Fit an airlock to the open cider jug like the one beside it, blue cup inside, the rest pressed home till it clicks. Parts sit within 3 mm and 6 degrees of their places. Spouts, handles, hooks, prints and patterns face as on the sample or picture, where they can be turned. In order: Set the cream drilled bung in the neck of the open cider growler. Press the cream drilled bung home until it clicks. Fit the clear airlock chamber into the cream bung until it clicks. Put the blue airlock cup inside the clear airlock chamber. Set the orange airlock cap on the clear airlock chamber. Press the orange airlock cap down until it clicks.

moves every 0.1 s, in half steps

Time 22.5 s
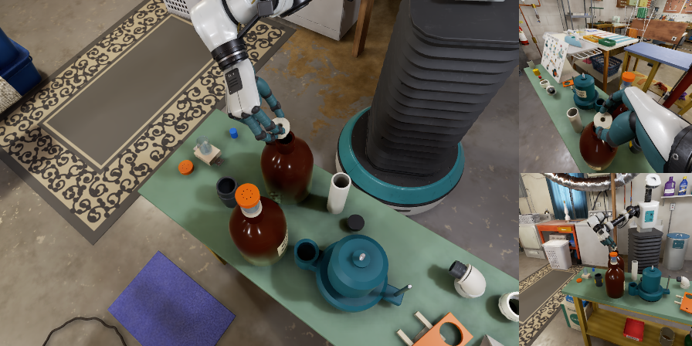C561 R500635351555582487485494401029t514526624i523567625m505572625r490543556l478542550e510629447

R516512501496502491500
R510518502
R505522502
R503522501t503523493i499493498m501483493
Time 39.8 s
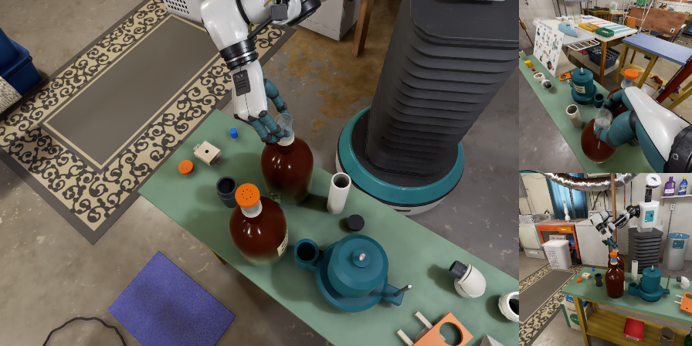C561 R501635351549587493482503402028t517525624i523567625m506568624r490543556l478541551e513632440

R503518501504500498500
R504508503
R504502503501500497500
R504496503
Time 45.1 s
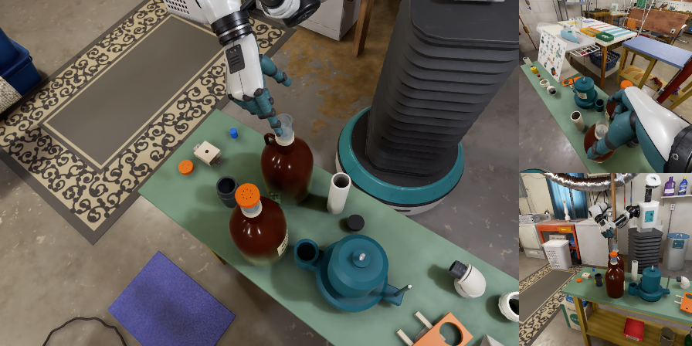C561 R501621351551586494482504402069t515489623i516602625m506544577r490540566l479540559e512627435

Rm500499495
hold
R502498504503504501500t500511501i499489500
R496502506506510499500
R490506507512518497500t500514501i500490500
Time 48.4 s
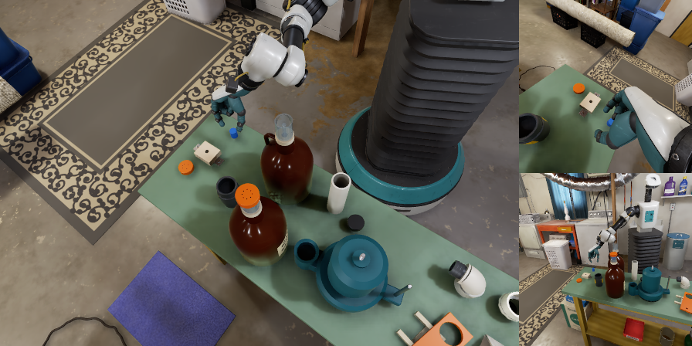C561 R467675382493593465413512548023t515520624i515573625m506543574r490540567l478539560e521650459

R511544546495532518500
R511544546494530519500
R508544545494528519500
R504538540494522519500
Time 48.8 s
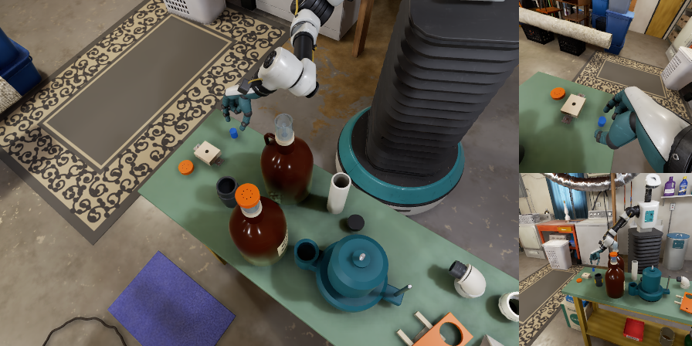C561 R468685391473590465425504566023t515520624i515573625m506543574r490540567l478539560e526656466

R502528532496516515500
R503516521497510508500
hold
hold
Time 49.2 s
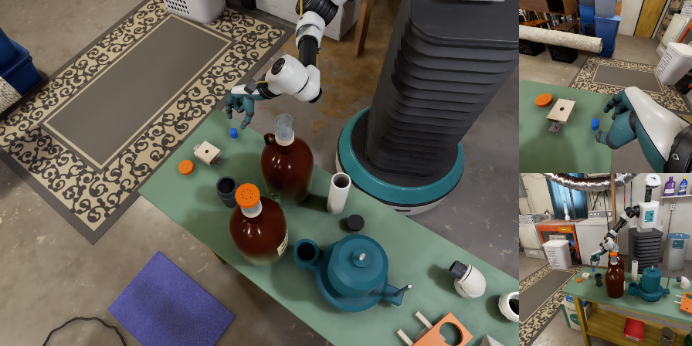C561 R467689396464587465431500572023t515520624i515573625m506543574r490540567l478539560e529659470

R502496499
hold
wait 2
R499496498
hold
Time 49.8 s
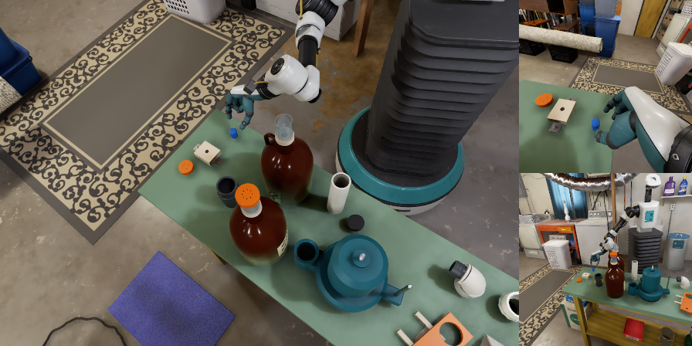C561 R467689396464587465430500572023t515520624i515573625m506543574r490540567l478539560e529659469

hold
hold
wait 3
R496510493
R489524487t500505500i500495500
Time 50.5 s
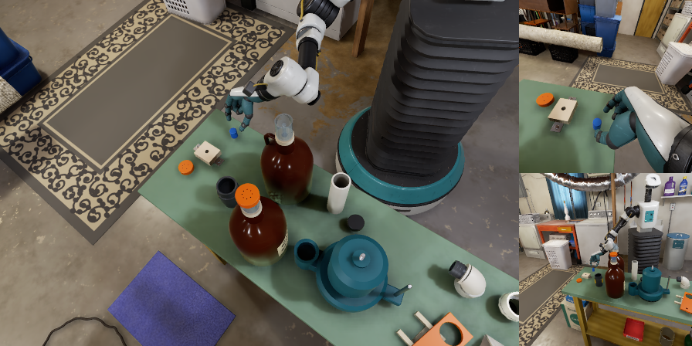C561 R466691395465587465430501572023t515520624i515573625m506543574r490540567l478539560e530660468

R489530487
R493526490t500505500i500495500
R496516495t500504500i500495500
Rt500503500i500495500
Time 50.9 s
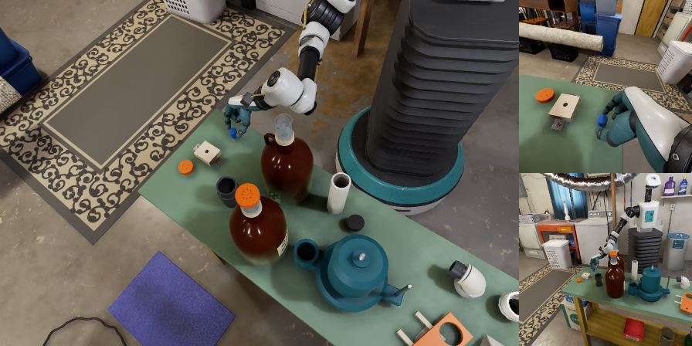C561 R464696393465587465430500572014t515526624i515567626m506543574r490540567l478539560e533663464

Rt500503500i500495500
Rt500504500i500495500
R503496501i500494500
Rt500504500i500494500
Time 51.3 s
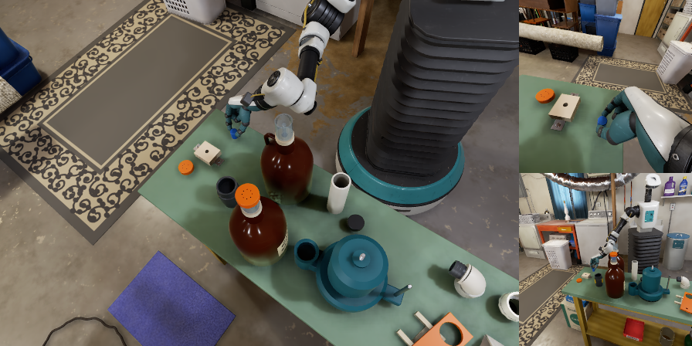C561 R464696393464587465430500572009t515529624i515562626m506543574r490540567l478539560e533663464

Rt501502500i501496499r500500499
Rt501508498i501492497m500500498r500500497l501500498
Rt501514496i502487495m500500497
R503494501t501515495r500500497l501500497
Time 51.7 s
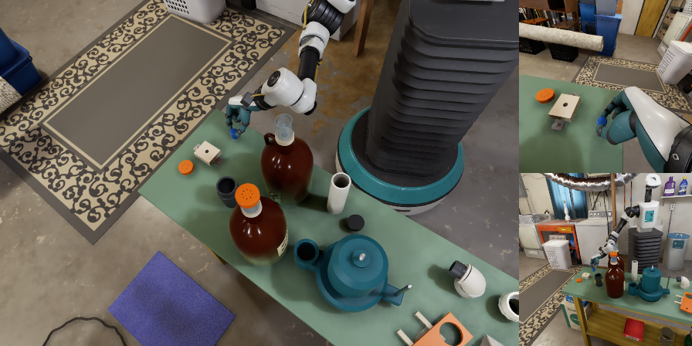C561 R464696393464587465430500572007t515530624i516560625m506544572r490540564l479539558e533663464

R502478499t501516495i502486495m500500497r500500497
R499460498500498500500m500500497r500500497l501500497
R497440488499488498500m500500497r500500497
R494428478500476496500t501514496m500500497r500500497l500500498
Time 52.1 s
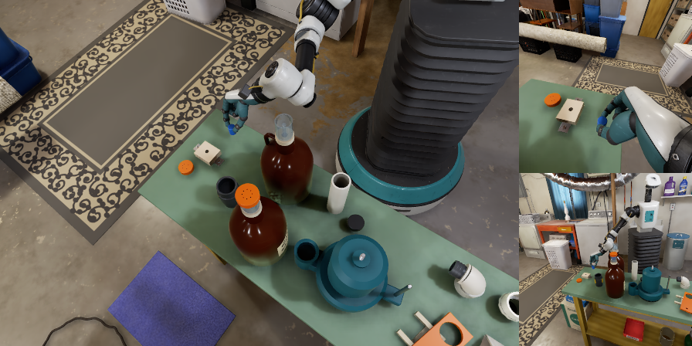C561 R464687391467587463426501568007t515530624i516560625m506544569r490540561l479539555e529659466

R496428469502468495500m500500497l500500498
R498432463503466492500t502515496m500500497r500501497l500500498
R503436461503464492500
R506440462503464492500m500500497l500501498
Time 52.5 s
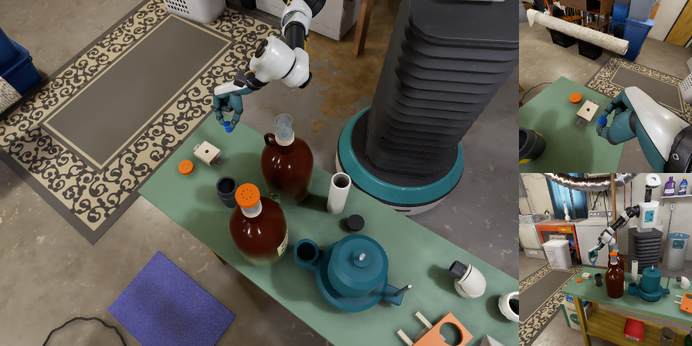C561 R464674383482589458412504547007t515530624i516560625m506544566r490541558l479540553e520649467

R511444463505464491500
R513444467506464490500m500501498r499501499
R514444469505464493500
R515446471505464493500m500501499r500501499l500501499
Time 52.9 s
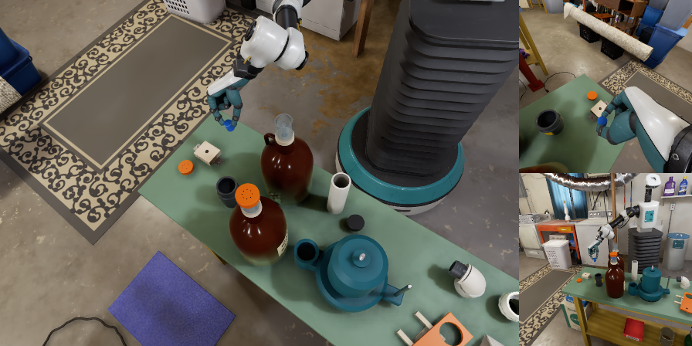C561 R467663376499591460403509522008t515530624i516560625m507545563r490541557l478541552e513639467

R515446471505464493500
R514446473505464491500
R513444476505464491500r500501499
R515444480505464493500
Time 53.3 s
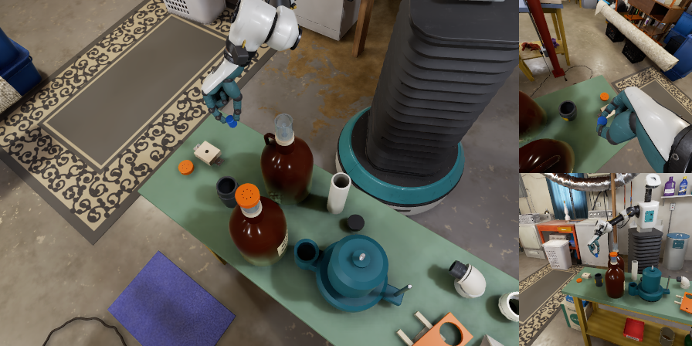C561 R470652371515593465401514496008t515530624i516560625m507545563r490542556l478541551e509632464

R515446480504464494500
R514448482503464492500
R514450482500464491500
R516450483498462492500
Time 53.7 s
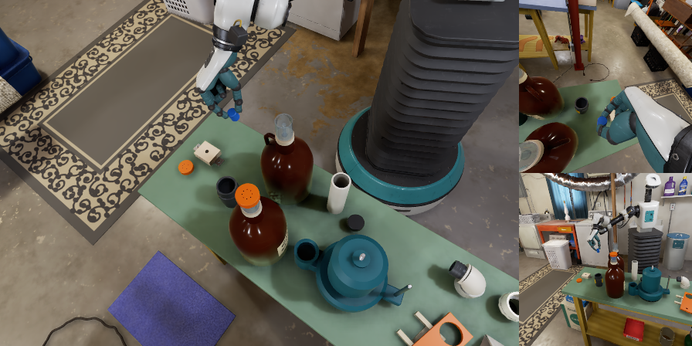C561 R473642367529592472407520470008t515530624i516560625m507545563r490543556l478541551e508629458

R516454483496462493500
R519456484496464493500
R519458484496464495500
R521462483494464496500
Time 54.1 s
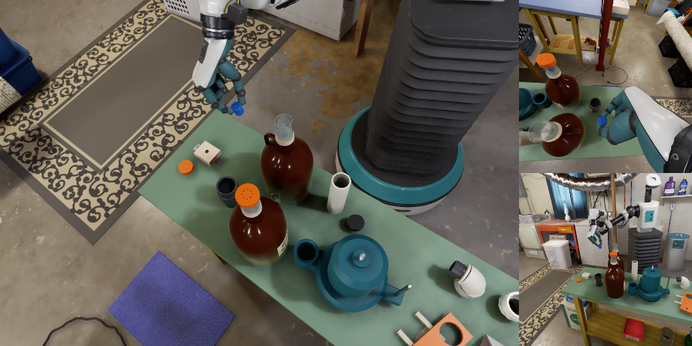C561 R477633363539590479419523445008t515530624i516560625m507545563r490543556l478541551e508627451

R523464482494464496500
R523466484494464496500
R525468483490464498500
R525468483488464497500
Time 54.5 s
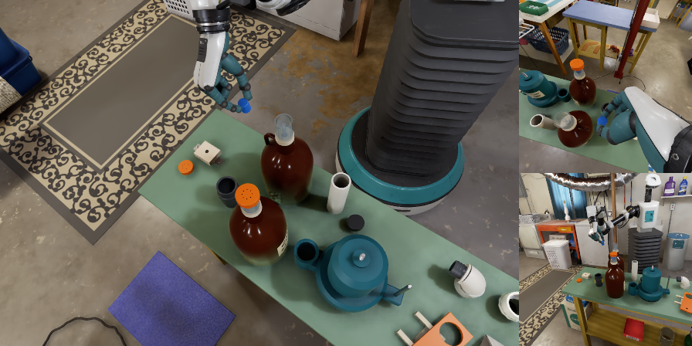C561 R482627360546587486438521424008t515530624i516560625m507545563r490543556l478541551e509626444

R525470483488466499500
R525474483488466499500
R525476483487466502500
R523478484484468503500
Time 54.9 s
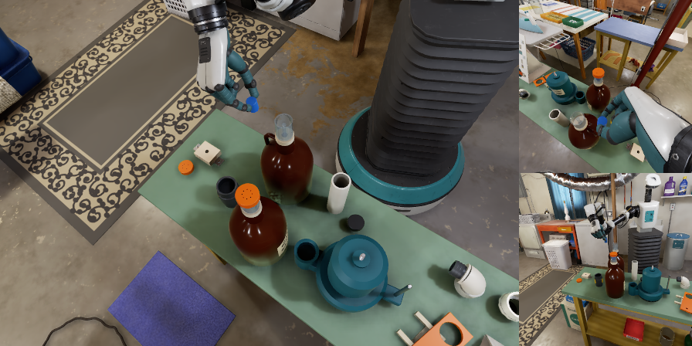C561 R487622356549587490459513410008t515530624i516560625m507545563r490543556l478541551e510624437

R523480487482468504500
R520484490484470503500
R514488493486478503500
R511492495489486501500
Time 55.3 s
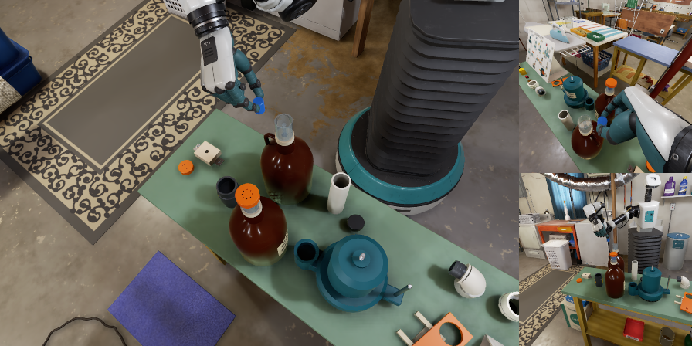C561 R490620353549586490477501403008t515530624i516560625m507545563r490543556l478541551e511623436

R506494499494494501500
hold
hold
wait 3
R504498503
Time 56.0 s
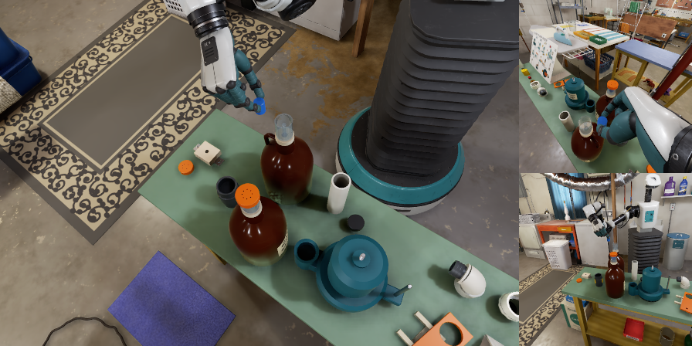C561 R490620353549586489479500402008t515530624i516560625m507545563r490543556l478541551e510623436

hold
R504496503
hold
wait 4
R521496498
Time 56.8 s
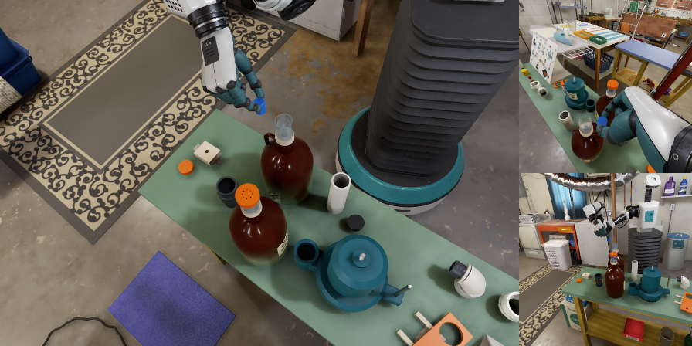C561 R491620353549586489478500402008t515530624i516560625m507545563r490543556l478541551e510623437

R540498491
R548500490499500503500
R547506491
R534510492498502501500
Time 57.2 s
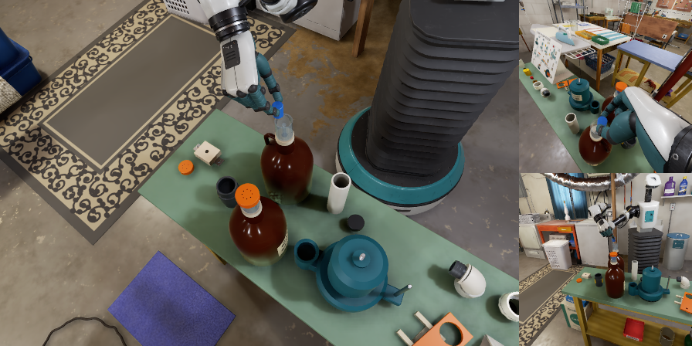C561 R500621351548587489478499402008t515530624i516560625m507545563r490543556l478541551e511626438

R521514497
R509516500
R505516502
R503516501
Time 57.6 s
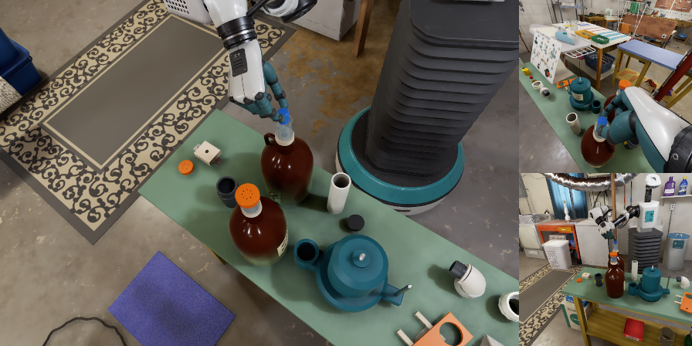C561 R501625350548587488478499403008t515530624i516560625m507545563r490543556l478541551e511629441

R503516501
hold
Rt502512497i502490497
Rt501504499i501497499
Rt500499500i500501500
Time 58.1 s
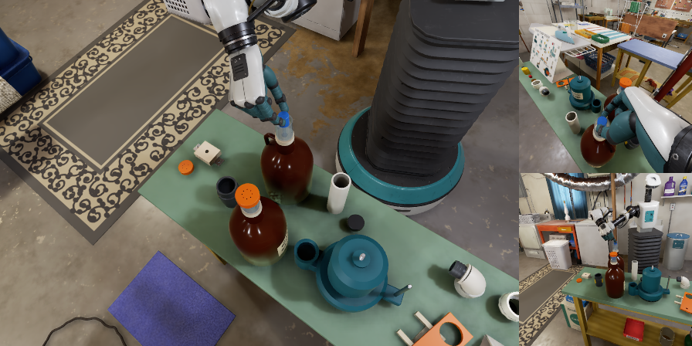C561 R501627350548587488478499403008t515530624i516561626m507545563r490543556l478541551e511629442

Rt499497500i499503500
Rt500495500i499504500
Rt500493500i499508500m500498503r500500503l500499504
Rt500496500m500499503r500499504l500499503
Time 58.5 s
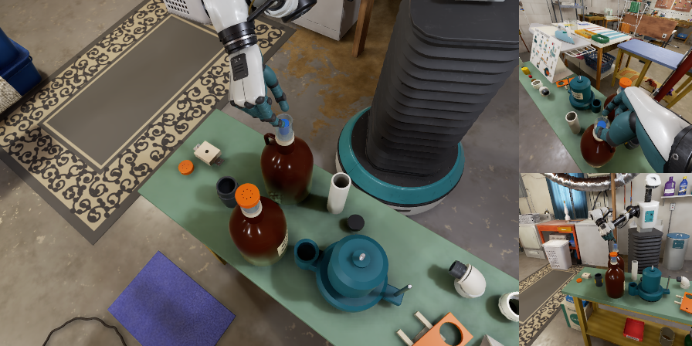C561 R501627350548587488478499403016t515525624i515566626m507545563r490542556l478541551e511629442

Rt500499500i500504500m500499507r500498507l501498506
Rm500500504r500499504l500500503
Rm500500505r500500504l500500503
Rm500501504r500500502l500500502
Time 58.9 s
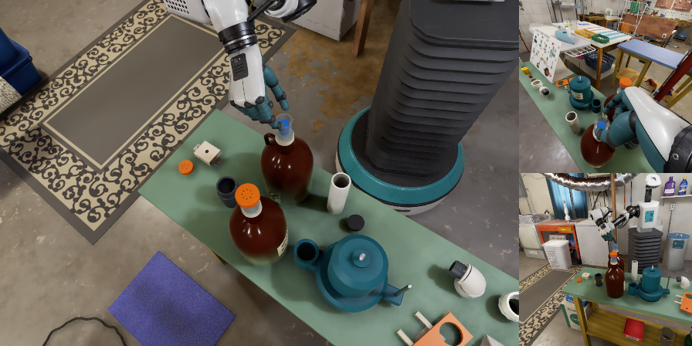C561 R501627350548587488478499403018t515524624i515570626m507544569r490541562l478540557e511629442

Rr500500502
Rm500500502r500500502
Rm499500502l501500501
Rr500499501
Rm500500501r500499501
Rl500499501
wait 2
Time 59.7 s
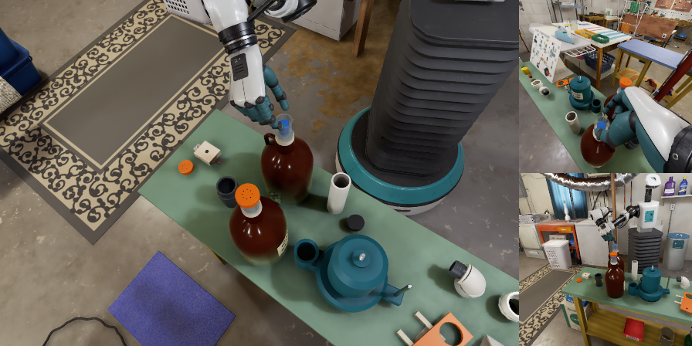C561 R501627350548587488478499403018t515524624i515570626m506544574r490540566l479539559e511629442

R501480502t500488500i500511500
R496464500500502500500t500487500i500512500
R476462496500512500500
R454470491501522497500
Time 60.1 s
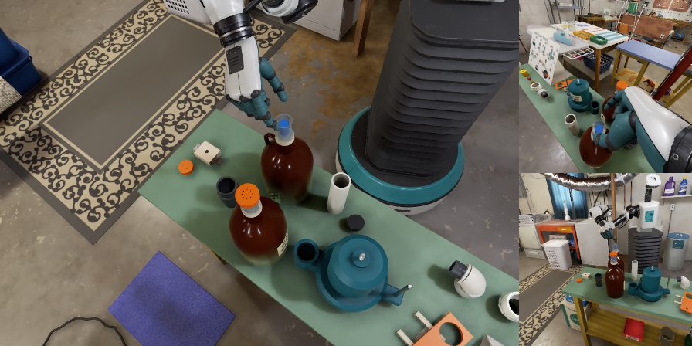C561 R499622350548587486474499403035t515512624i515581626m507544574r490540566l479539560e511628439

R434484492502528495500t500499500
R425500492502532495500
R426514494504536494500
R427522496505538496500
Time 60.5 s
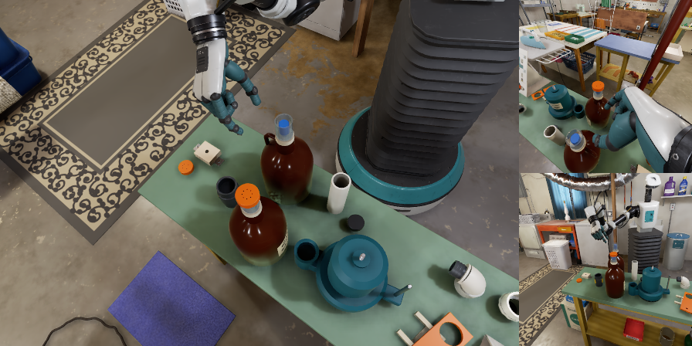C561 R483622347548585477453502412037t515511624i515582626m507544574r490540566l479539560e512625434

R430530498505536496500
R434536501505536496500
R435542507507536496500
R438546510508536498500
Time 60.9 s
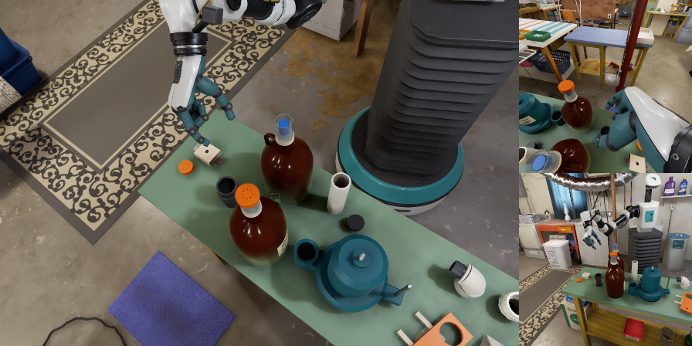C561 R468630347544584468432508427037t515511624i515582626m507544574r490540566l479539560e513626432

R442552513508536498500
R445556516508536498500
R447560519508536498500
R451562522507536501500
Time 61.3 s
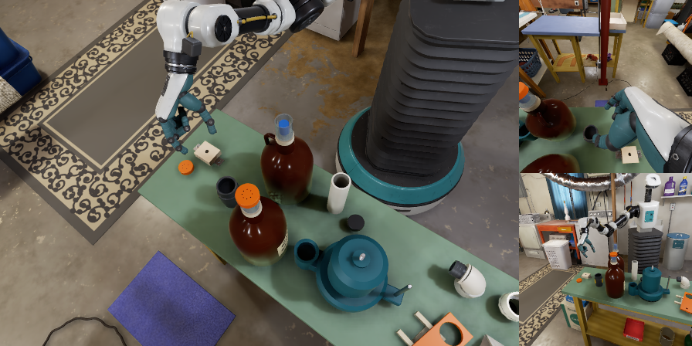C561 R455643349537585463415514448037t515511624i515582626m507544574r490540566l479539560e514628431

R452564525506536504500
R454566529506538504500
R459568531504538505500
R464570531503536505500
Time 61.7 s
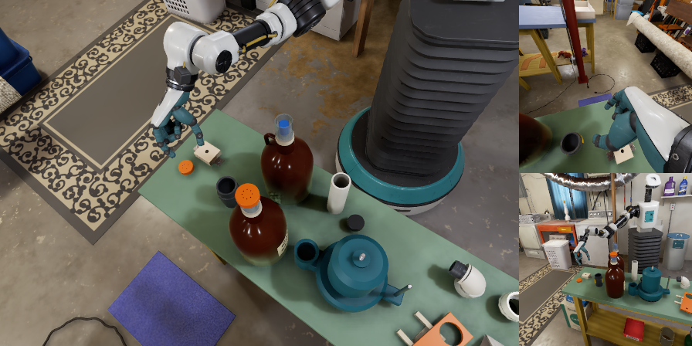C561 R444658355524588458404514474037t515511624i515582626m507544574r490540566l479539560e516633433

R467572534501536506500
R470572535497536508500
R476574538494534510500
R482576540492534511500
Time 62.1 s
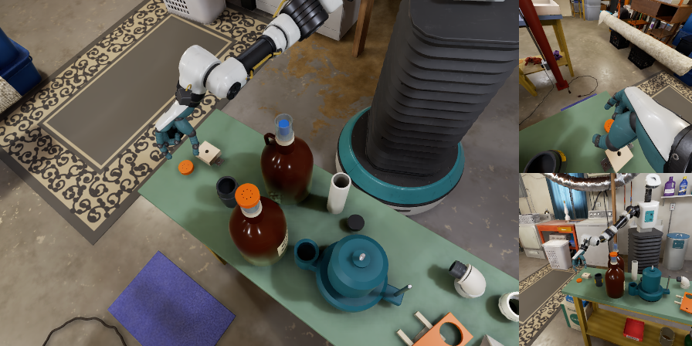C561 R436675362508588453400509499037t515511624i515582626m507544574r490540566l479539560e518641439

R485576543490532512500
R489572541488528512500
R492558537492522511500
R493538528495514507500
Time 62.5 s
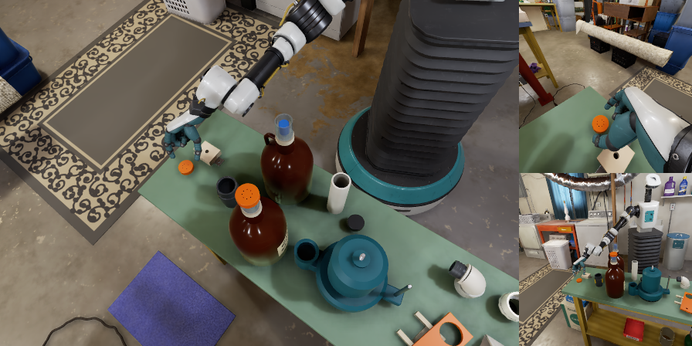C561 R432690370491584447402501519037t515511624i515582626m507544574r490540566l479539560e522649446

R498516514
hold
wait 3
R501494502
hold
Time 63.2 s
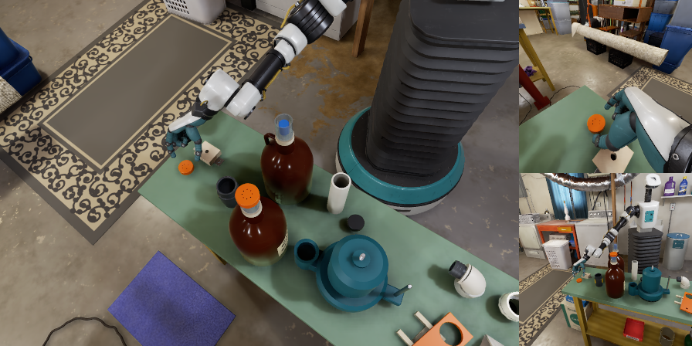C561 R431693371488584446402500522037t515511624i515582626m507544574r490540566l479539560e523650446

hold
R504494503501502502500
hold
R503494501500500500500
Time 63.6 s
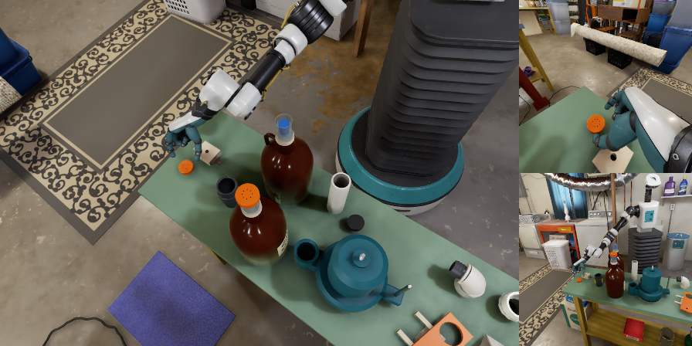C561 R431693371488584447403500522037t515511624i515582626m507544574r490540566l479539560e523650446

R503494501
hold
hold
hold
R500510491
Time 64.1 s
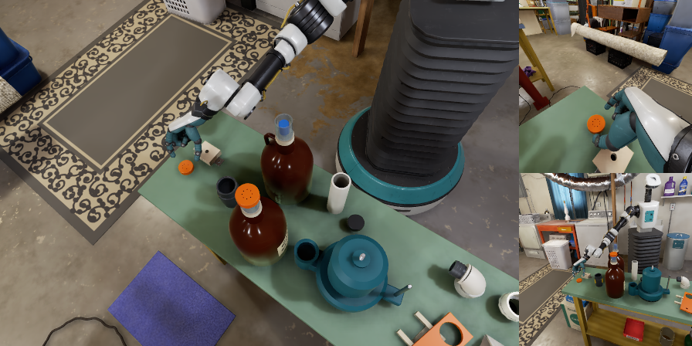C561 R431693371488584447402500522037t515511624i515582626m507544574r490540566l479539560e523650446

R498524483t500505500i500496500
R499530480
R500526487t500505500i500495500
R502514495t500504500i500495500
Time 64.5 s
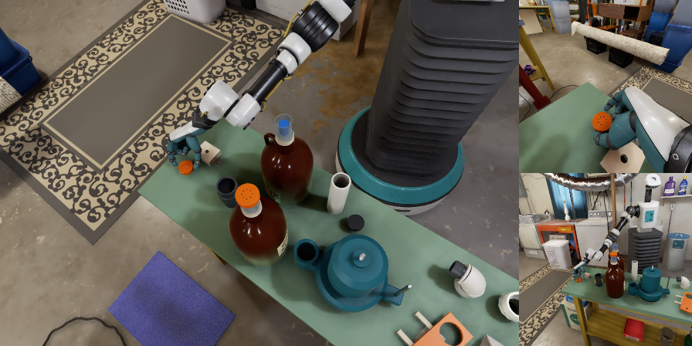C561 R430699367488584447402500522031t515516624i515578626m507544574r490540566l479539560e525650437

Rt500504500i500494500
R504494503t500504500i500494500
Rt500504500i500494500
Ri500495499
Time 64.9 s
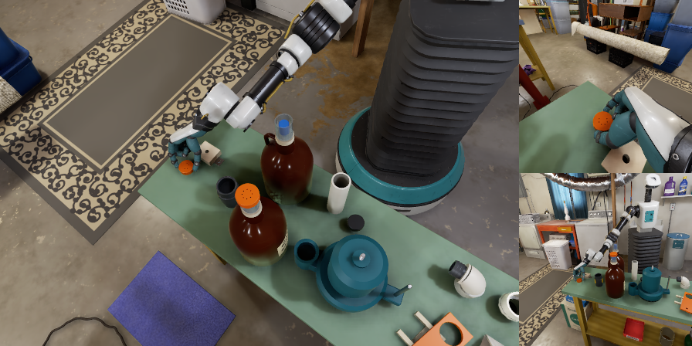C561 R430700367488584447402500522025t515518625i515573626m507544574r490540566l479539560e525650436

Rt501511498i502488497m500500498r500501498l500501498
Rt501519496i502481495m500500497r500500497l501500497
R504492503t501521495i502481495m500500497l501501497
R504480503500498500500t501522495i502480495m500500497r500500497l501501497
